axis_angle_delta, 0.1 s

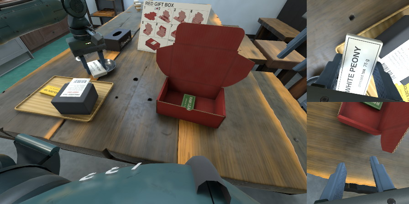R 501 -216 250, 1 27 -96, 83 54 16, 40. L 458 384 133, -1 0 -100, -81 58 0, 51. Base. Head 18 47. Camera 105 25 411, 65 21 -73, 31 -95 0

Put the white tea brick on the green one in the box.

right position: 0.0 0.0 0.0
left position: 0.2 -6.0 -0.3; rotation: -0.01 0.04 -1.00 12.5; gripper: 4.0
base: 0.0 0.0 0.0
